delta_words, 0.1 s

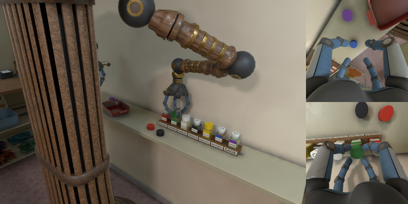R 147 544 1168, 0 100 0, -1 0 100, 55, tips 0 -37 179, 37 0 179, 0 37 179, -37 0 179. L -443 496 1570, 1 100 0, 77 0 -64, 75, tips 0 47 179, 47 0 179, 0 -47 179, -47 0 179. Base. Camera 1531, 0 39 92, 100 -1 0

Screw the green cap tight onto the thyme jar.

R left 1 ccw 25t500501500i500500500m500500500r500500500 L right 0t500500500i500500500m500500500r500500500 B500500500
